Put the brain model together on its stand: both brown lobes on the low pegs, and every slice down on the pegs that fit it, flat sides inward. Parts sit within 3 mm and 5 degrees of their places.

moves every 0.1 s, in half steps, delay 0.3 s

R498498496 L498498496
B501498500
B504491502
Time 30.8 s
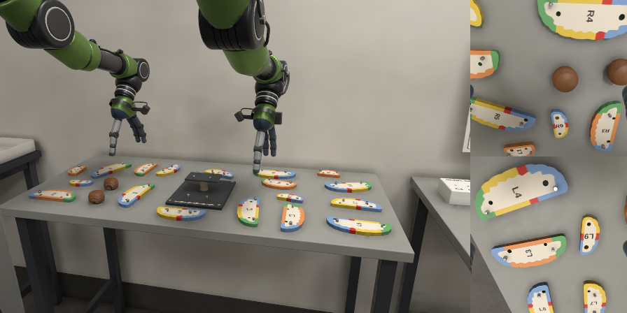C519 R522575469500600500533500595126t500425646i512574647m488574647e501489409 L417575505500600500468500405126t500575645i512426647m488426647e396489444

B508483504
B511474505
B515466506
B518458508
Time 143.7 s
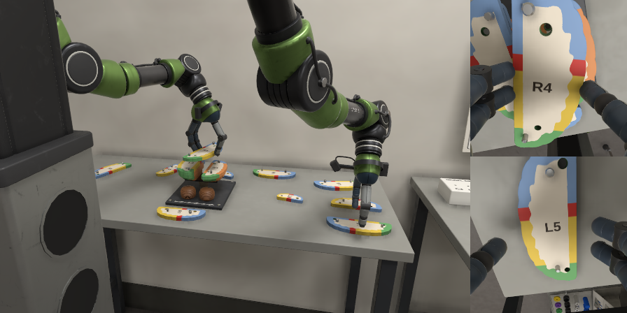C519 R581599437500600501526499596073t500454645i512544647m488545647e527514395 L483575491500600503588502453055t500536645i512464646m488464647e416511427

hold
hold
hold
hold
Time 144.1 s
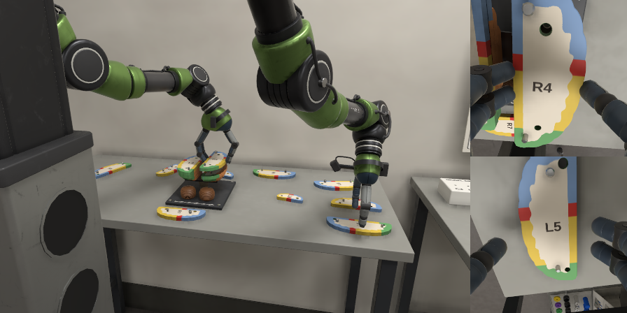C519 R581599437500600501526499596073t500454645i512544647m488545647e527514395 L488582491498600500598502479055t500536645i512464646m488464647e419510428

hold
L498498500
L500498502500500498500
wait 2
L498500500
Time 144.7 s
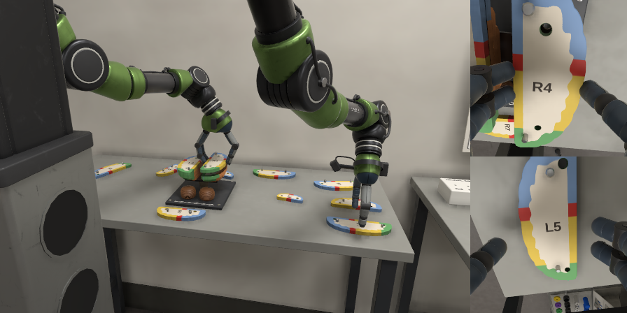C519 R581599437500600501526499596073t500454645i512544647m488545647e527514395 L488583491498600500598502480055t500536645i512464646m488464647e419510428

L498504498
L498508498
L498510498
L498512498
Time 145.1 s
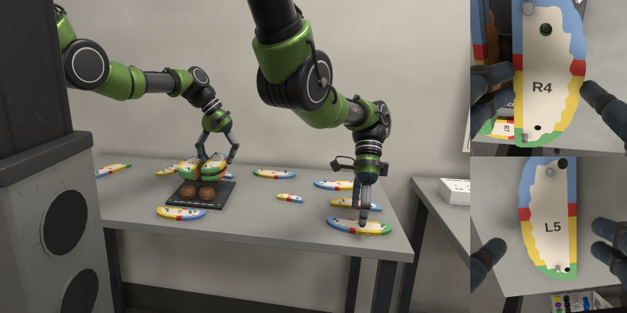C519 R581599437500600501526499596073t500454645i512544647m488545647e527514395 L489583492499600500598501480055t500536645i512464646m488464647e420509428

L498512498
L498510498
hold
hold
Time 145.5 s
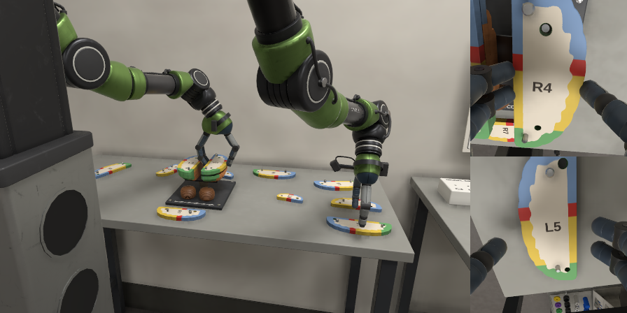C519 R581599437500600501526499596073t500454645i512544647m488545647e527514395 L489585492499600500598501480055t500536645i512464646m488464647e420509428

hold
hold
hold
R498512500 Lt500493499i500506499m500506499
R496526500 L496498498t500501500i500501500m500501500
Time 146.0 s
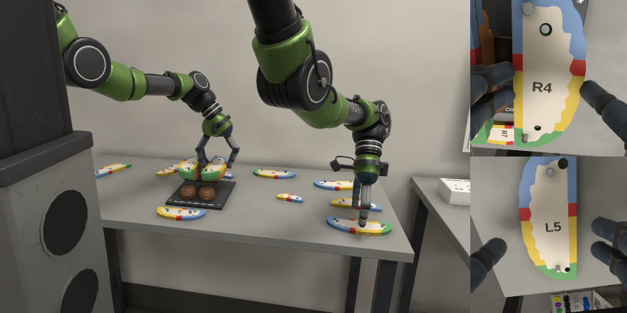C519 R581599437500600501526499596073t500454645i512544647m488545647e527514395 L489586492499600500598501480055t500536645i512464646m488464647e420509429

R496538500 L496496498t500501500i500499500m500499500
R496540498t500505500i500496500m500496500 L496492498t500502500i500497500m500497500
R498532498500500500500i500495500 L498478498t500503500i500496500m500496500
R496522498t500505500i500495500m500495500 L494458500500504500500t500504500i500496500m500496500
R498512498t500505500i500495500m500495500 L476440504502524498500t500504500
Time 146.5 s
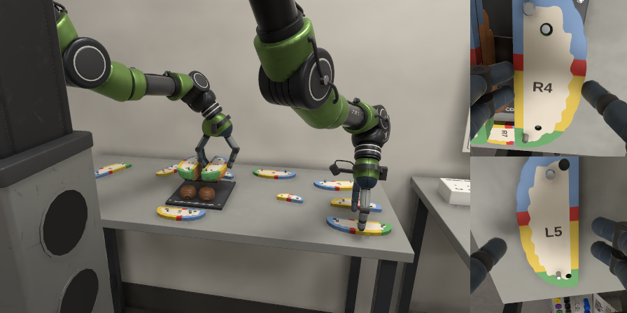C519 R580602437500600501526499596073t500454645i512544647m488545647e528513397 L489586492499600500598501480058t500538645i512463646m488463647e420509429

Rt500505500i500495500m500495500 L451432510504550498500
Rt500505500i500495500m500495500 L428444516508574497500
Rt500505500i500495500m500495500 L416466520512590495500t500504500i500497500m500497500
R496498500t500500501i500500499m500495500 L410484519521596494500t500503500
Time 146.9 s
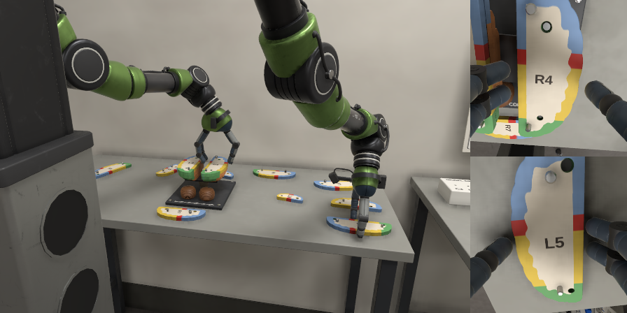C519 R580607437500600501526499596062t500460645i512539647m488540647e531511399 L488581492499600500597501477065t500541645i512459646m488459647e419510428

R496494500t500503500i500498500m500498500 L408492519529596492500
R494478500502500498500t500509499i500494499m500495499 L411496515537596493500
R486462503507504492500t500515497i500490499m500491498 L411496515542594495500
R446454522519520485500i500489498m500490498 L411496513548592502500
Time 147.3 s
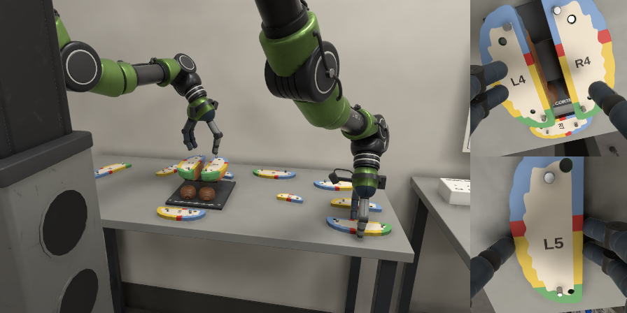C519 R580607437500600501526499596058t500462646i512536647m488536647e531510399 L476574495503600507578502438071t500545645i512457646m488457647e414511429

R400458542530536480500t500514497i500488498m500488498 L411496515550590508500
R361470561531550484500 L411500515549588516500
R344480572529556494500 L408504517546588526500
R340478576528558506500 L410508519539588535500
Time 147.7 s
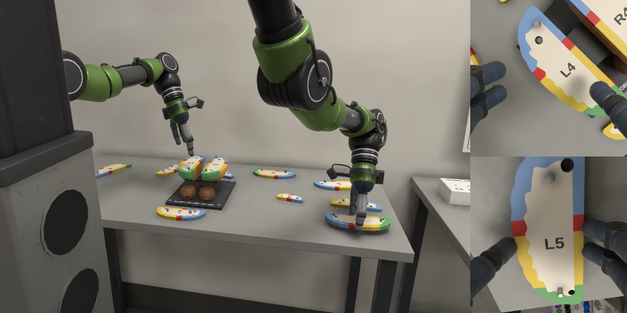C519 R579603439504600504529495596055t500464645i512536647m488536647e525515395 L463574499515596525538518409072t500545645i512456646m488456647e407515424

R342470576527558512500 L410512521531588543500
R348450574523556518500 L412514521520588550500
R352432573518554521500 L410514521512588553500
R354418573514552523500 L410514521502588554500
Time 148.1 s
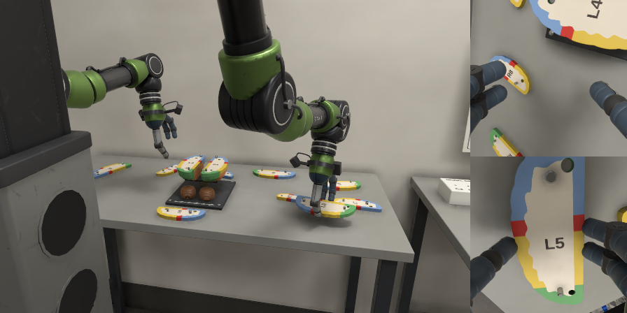C519 R556599450513597518553478582055t500464645i512536647m488536647e510522385 L448574502521589540489543410072t500545645i512456646m488456647e402519417

R354412571508550527500 L412514523496588554500
R354412573500552526500 L412514523488590551500
R354420575490552527500 L414514525480590549500
R349440581480556525500 L416512526475592542500
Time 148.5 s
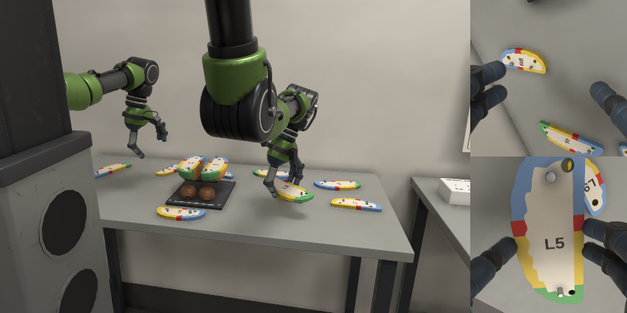C519 R533590462511596525577476559055t500464645i512536647m488536647e503524380 L434576506517591539438540433072t500545645i512456646m488456647e401520417

R343464584474558522500 L416514526469592538500
R337482586471560518500 L414514525470594530500
R335492585473562512500 L412514525470596524500
R335498583479562508500 L408514523477598516500
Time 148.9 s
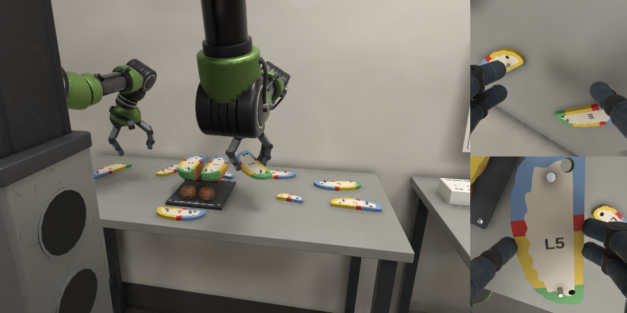C519 R510578474505598519593488534055t500464645i512536647m488536647e501523385 L420579509508597524406515471072t500545645i512456646m488456647e401518421

R339504580488560505500 L410512521483598511500
R373514562494548504500 L425512514491582507500
R413522541498534502500 L445508510498560504500
R454522521 L469504506500536502500
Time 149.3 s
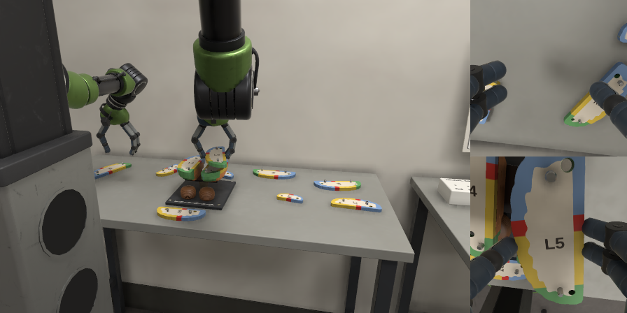C519 R484576487502600503600498503055t500464645i512536647m488536647e497518399 L407582513502600505402501521072t500545645i512456646m488456647e398517424

hold
L498498500
hold
R500498500
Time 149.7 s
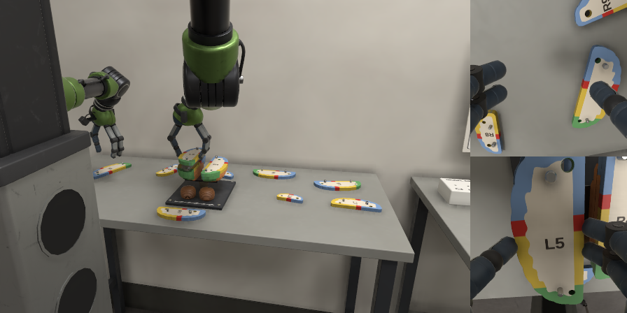C519 R468579495502600499598498482055t500464645i512536647m488536647e491515406 L396583516500600500416500555072t500545645i512456646m488456647e394519421

hold
hold
hold
L502498496
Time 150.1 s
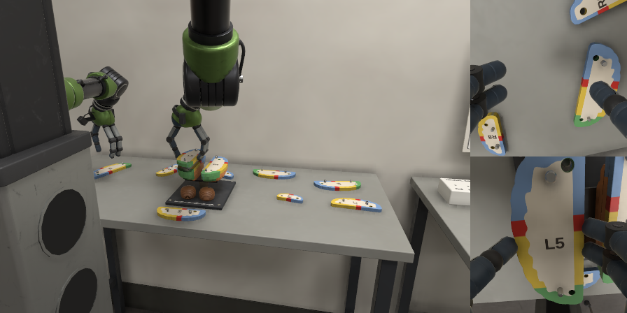C519 R467580496501600499598499480055t500464645i512536647m488536647e491515407 L396583516500600500419500559072t500545645i512456646m488456647e394519421

R502498498
hold
hold
hold
hold
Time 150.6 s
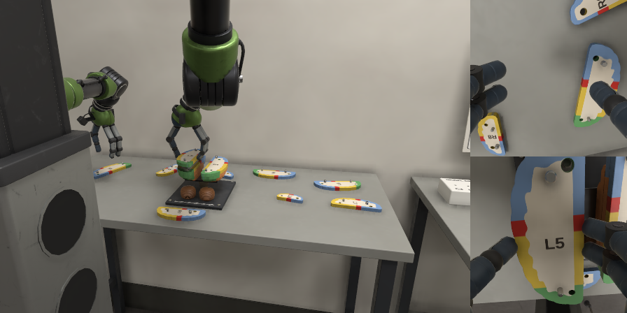C519 R467580496501600499598499480055t500464645i512536647m488536647e491515407 L396583516500600500419500559072t500545645i512456646m488456647e394519421

R500496498504502498500
R500498500506502498500
R500502500
R500508498
R500512496
R500512496
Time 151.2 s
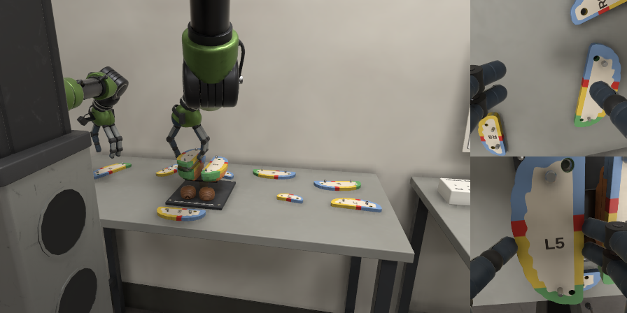C519 R467580496502600501598499479055t500464645i512536647m488536647e491515406 L396583516500600500419500559072t500545645i512456646m488456647e394519421

R500512498
R500512498
hold
hold
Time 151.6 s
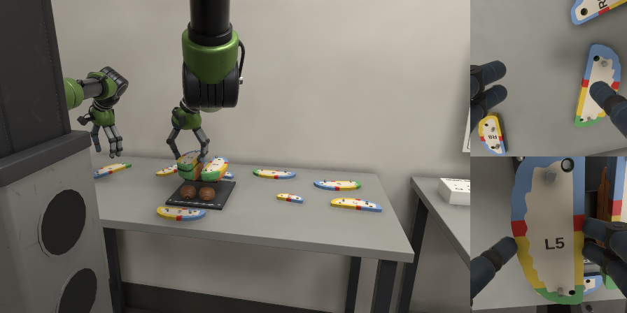C519 R467582496502600502598499479055t500464645i512536647m488536647e491515406 L396583516500600500419500559072t500545645i512456646m488456647e394519421

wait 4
R500500496
hold
hold
Rt500507499i500494499m500494499
Rt500501500i500500501m500500501
R502498496t500499500i500502500m500502500
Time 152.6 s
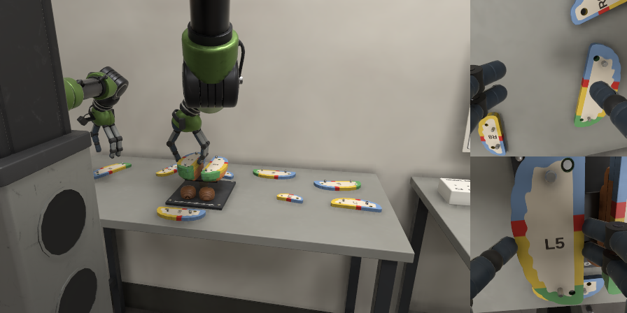C519 R467583496502600502598499479055t500464645i512536647m488536647e491515406 L396583516500600500419500559072t500545645i512456646m488456647e394519421

Rt500497500i500503500m500503500
Rt500496500i500503500m500503500
R500498498t500495500i500504500m500504500
Ri500502500m500502500
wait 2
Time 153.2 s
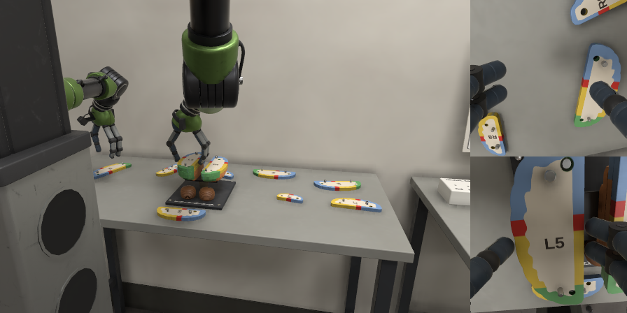C519 R467583496502600502598499479063t500460645i512540647m488540647e491515406 L396583516500600500419500559072t500545645i512456646m488456647e394519421

R500496498
R500488498
R500474498
R500448498
R500414498498500502500
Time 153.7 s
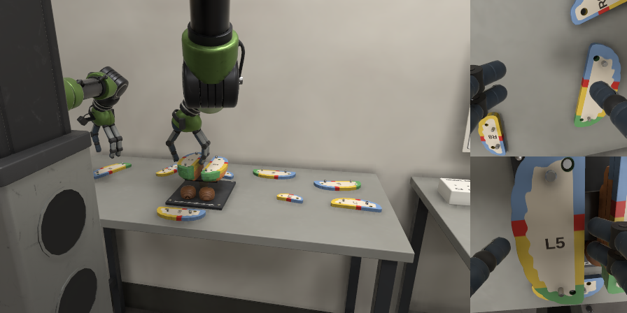C519 R467583496502600502598499479067t500458645i512541647m488541647e491515406 L396583516500600500419500559072t500545645i512456646m488456647e394519421

R502384498
R502368498
R502376498498500502500
R500404498
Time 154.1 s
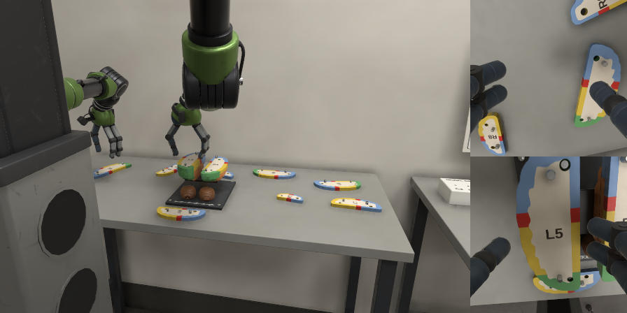C519 R467579496502600502598499479067t500457645i512541647m488541647e491516405 L396583516500600500419500559072t500545645i512456646m488456647e394519421

R500438498
R500466498
hold
hold
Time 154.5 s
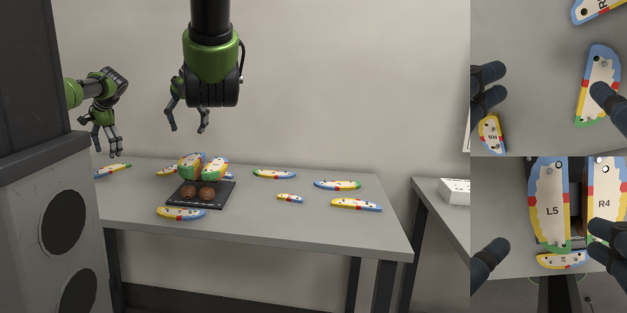C519 R467557496500600501598500479067t500457645i512541647m488541647e491515406 L396583516500600500419500559072t500545645i512456646m488456647e394519421

hold
hold
hold
B507503500
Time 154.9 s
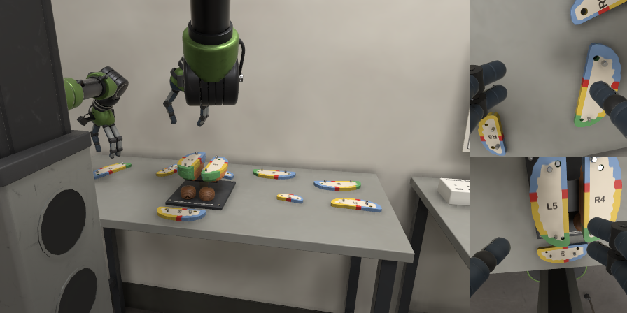C519 R467553496500600500598500479067t500457645i512541647m488541647e491514407 L396583516500600500419500559072t500545645i512456646m488456647e394519421

B519509501
B531515502
R497506510498500500500 B539519502
B542520502
R498502504 B539518502
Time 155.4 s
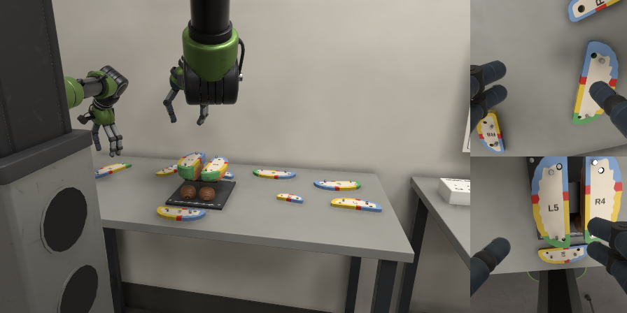C519 R466553498500600501598500479067t500457645i512541647m488541647e490514411 L395582518500600500419500559072t500545645i512456646m488456647e393519424

B530514502
B518508501
hold
hold
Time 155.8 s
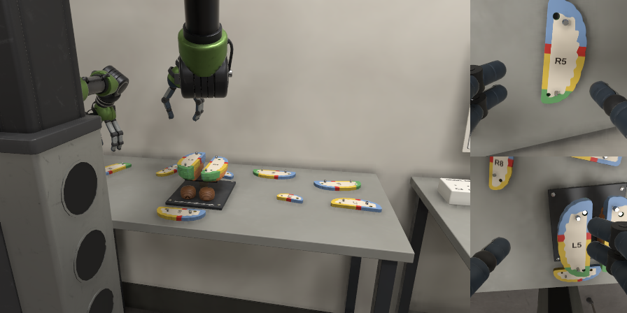C519 R460554520500600499598500480067t500457645i512541647m488541647e486514430 L389584539500600499419501558072t500545645i512456646m488456647e388519442

hold
hold
hold
L498504506
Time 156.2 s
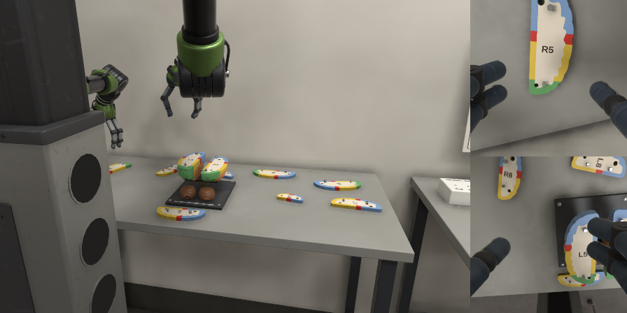C519 R459553522500600500598500480067t500457645i512541647m488541647e485515434 L388583541500600500419500558072t500545645i512456646m488456647e387519446

hold
hold
hold
hold
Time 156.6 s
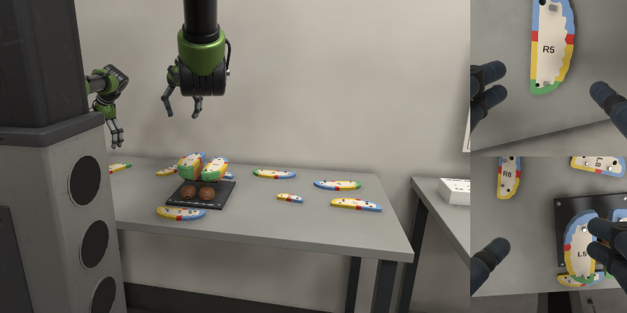C519 R459554523500600500598500480067t500457645i512541647m488541647e484514435 L388584542500600500419500558072t500545645i512456646m488456647e387519447

hold
hold
hold
R500500498
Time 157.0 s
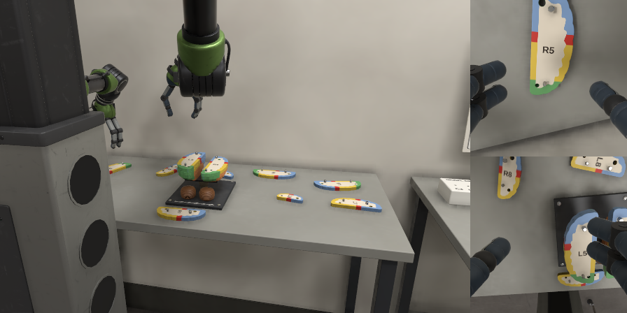C519 R459553522500600500598500480067t500457645i512541647m488541647e484514434 L388583541500600500419500558072t500545645i512456646m488456647e387519446

R500506496e500508502 L500506496e500508502
R500522496e500524502 L500522496e500524504
R500542496e500540504 L500542496e502540504
R500558498e500550502 L500558498e502550506
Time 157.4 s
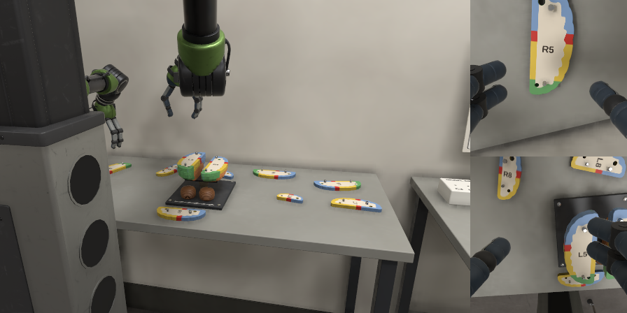C519 R459554523500600500598500480067t500457645i512541647m488541647e484514435 L388583542500600500419500558072t500545645i512456646m488456647e387519447

R500566498e500554502 L500564500e502552506
R500562498e500554502 L500562500e502554504
R500550498e500554504 L500550498e500554502
R500530498e500542506 Le500544502
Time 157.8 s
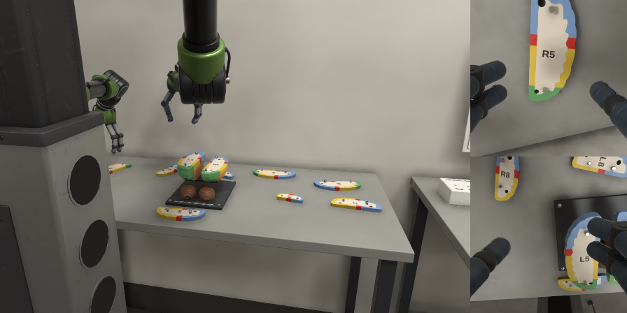C519 R459559523500600500598500480067t500457645i512541647m488541647e484519434 L388589542500600500419500558072t500545645i512456646m488456647e387524447

hold
hold
hold
hold
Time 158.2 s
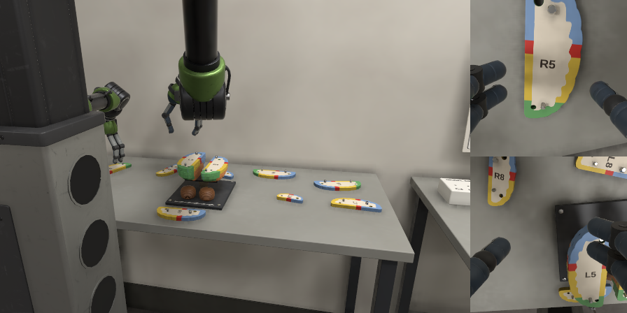C519 R459568523500600500598500480067t500457645i512541647m488541647e484528434 L388598542500600500419500558072t500545645i512456646m488456647e387533447

R520502498500512500500t500498501i500502500m500502500 L494502496
R544506499500526500500 L490504493498500498500
R592516503500554500500t500498500 L491518491
R634524508500578500500 L494530494
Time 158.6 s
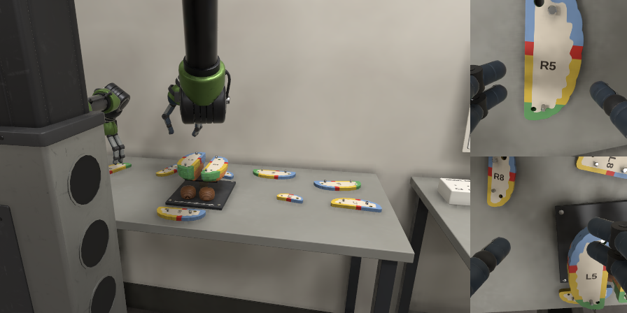C519 R459569523500600500598500480067t500457645i512541647m488541647e484529435 L388598542500600500419500558072t500545645i512456646m488456647e387534447

R666530509500596500500 L498540496
R678532510500604498500 L500540498t500495500i500504500m500504500
R680540510500606498500 L500532498i500505500m500505500
R678548510500604498500 L500524498t500495500i500505500m500505500
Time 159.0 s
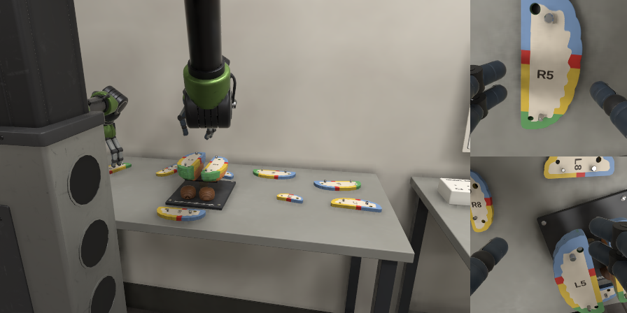C519 R474571524500600500588500452071t500455646i512543647m488543647e488531431 L387602541501600499419502558072t500545645i512456646m488456647e386534446

R670566509500602498500 Lt500495500i500505500m500505500
R664582509500598498500 L500506498t500495500i500505500m500505500
R660594508500596496500 Lt500495500i500505500m500505500
R654596508500590496500 Lt500500501i500501500m500505500
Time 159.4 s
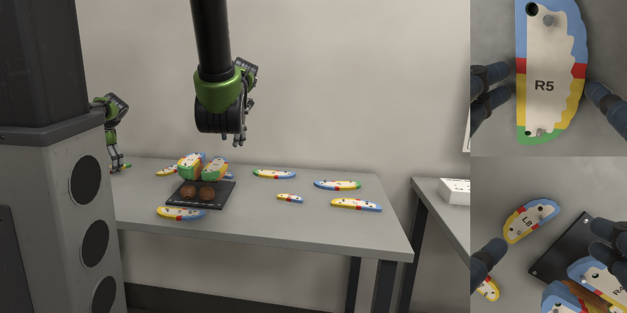C519 R502578526499600499547499412071t500455645i512543647m488543647e495533427 L387607541501600499419502558063t500540645i512461646m488460647e386534447

R624582506502572496500 L500498498t500496500i500503500m500503500
R588562505502552498500 L500494498t500490498i500507499m500506499
R548538502502530498500 L498478498t500485497i500510499m500509499
L502456496502496500500m500510498
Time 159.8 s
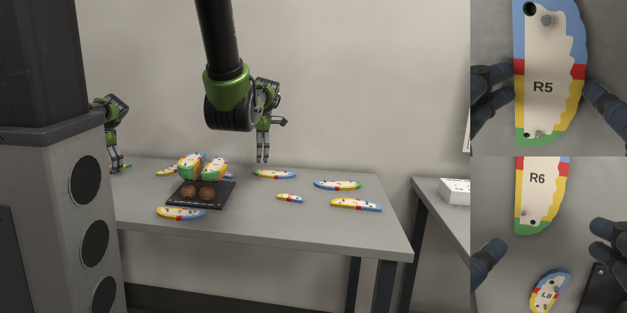C519 R527592528499600498496498400071t500455645i512543647m488543647e500532428 L387607541501600499419501558058t500538646i512463647m488464647e387534447

L519430487508478499500t500486497i500512498m500512498
L542412475514456497500t500487498
R500498496 L567412463521432492500
L582422454529418486500
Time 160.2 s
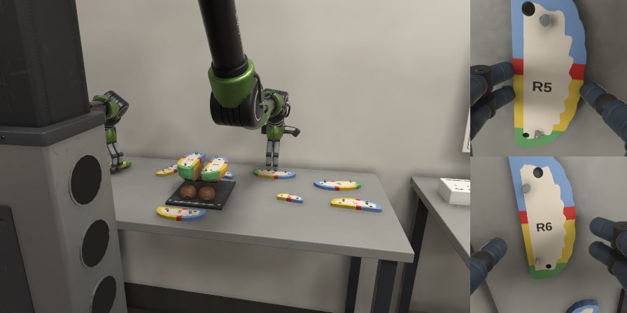C519 R536599528499600499479499402071t500455645i512543647m488543647e503530431 L387603541501600499418501557055t500536645i512464647m488464647e386534447

L588434451536410477500
L588442449541410469500
L586444449543414459500
L584446448542418451500
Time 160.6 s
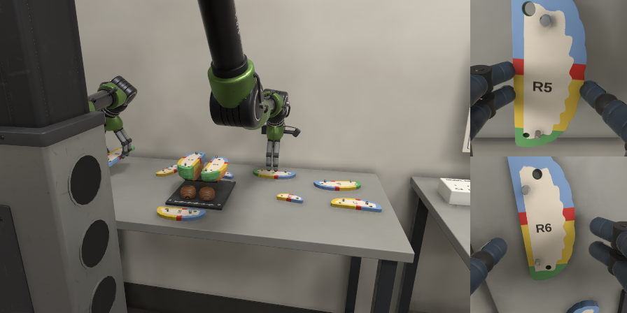C519 R536599528499600499479499402071t500455645i512543647m488543647e503530431 L397590536504599513403500525055t500536645i512464646m488464647e388536441

L584446450539420443500
L584448450531422434500
L586446451522424427500
L588446451510428423500
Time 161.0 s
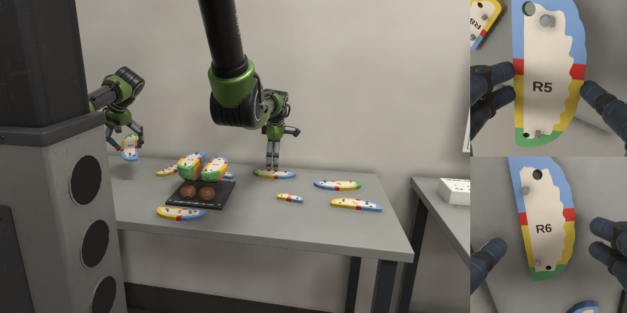C519 R536599528499600499479499402071t500455645i512543647m488543647e503530431 L412581529513591540404522481055t500536645i512464646m488464647e389538432

L590444451498430420500
L592446451486432419500
L594456451474432422500
L594470451464434423500
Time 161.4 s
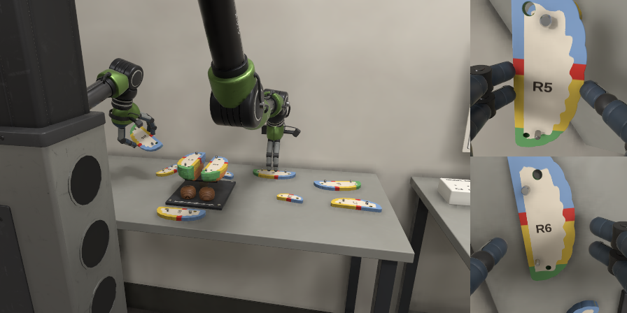C519 R536599528499600499479499402071t500455645i512543647m488543647e503530431 L426573521524577559435558451055t500536645i512464646m488464647e386540423

L594484453451434430500
L594492453443434439500
L594498455436432451500
L594502455429430462500
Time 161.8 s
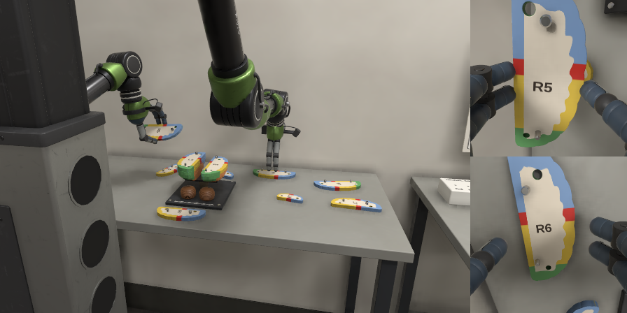C519 R536599528499600499479499402071t500455645i512543647m488543647e503530431 L441566514534573560485567427055t500536645i512464646m488464647e385540421

L594502457428426472500
L594504457427424482500
L594504457428422494500
L594506457432420503500
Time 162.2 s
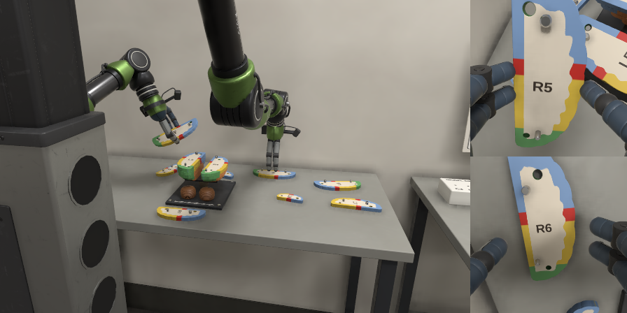C519 R536599528499600499479499402071t500455645i512543647m488543647e503530431 L456566507533582547531537413055t500536645i512464646m488464647e388540425

L594508457437416511500
L594514455445412516500
L594530455454408521500
L592546455464410519500
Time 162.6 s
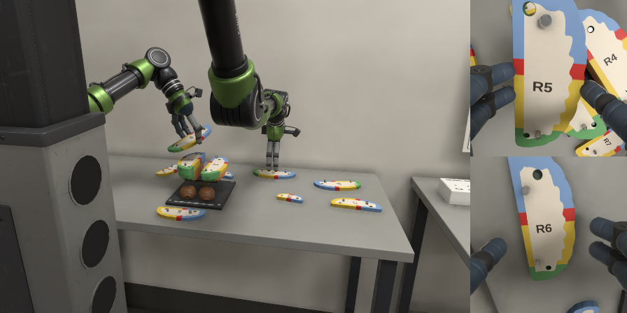C519 R536599528500600499479499402071t500455645i512543647m488543647e503530431 L470568500520595524568504427055t500536645i512464646m488464647e396537432

L569556465477432514500
L542556477487458509500
L515542489
hold
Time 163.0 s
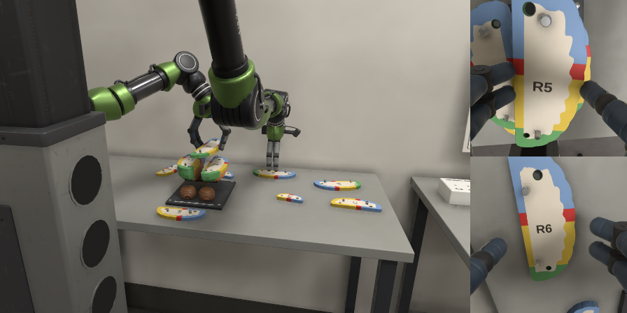C519 R536599528499600499479499402071t500455645i512543647m488543647e503530431 L485573493502600504595500468055t500536645i512464646m488464647e405534437

hold
hold
hold
hold
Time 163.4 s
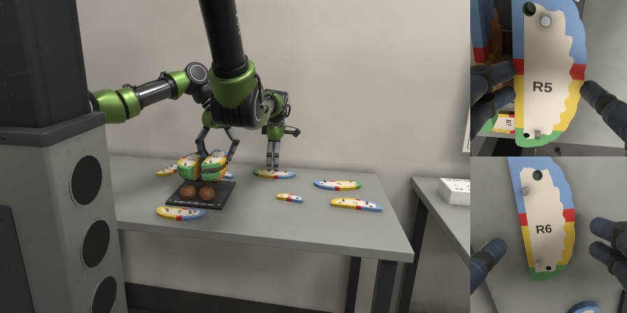C519 R536599528499600499479499402071t500455645i512543647m488543647e503530431 L489580491498600500598502480055t500536645i512464646m488464647e408533437

hold
hold
R496498500 L496498500
hold
L496498500
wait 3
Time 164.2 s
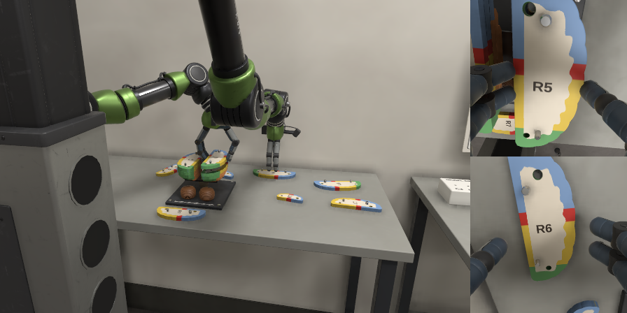C519 R536599528499600499479499402071t500455645i512543647m488543647e503530431 L488580491499600500598501480055t500536645i512464646m488464647e408533437

L500498500502502500500
L500500500
L500504498
L498508498
L498510498
L498512498
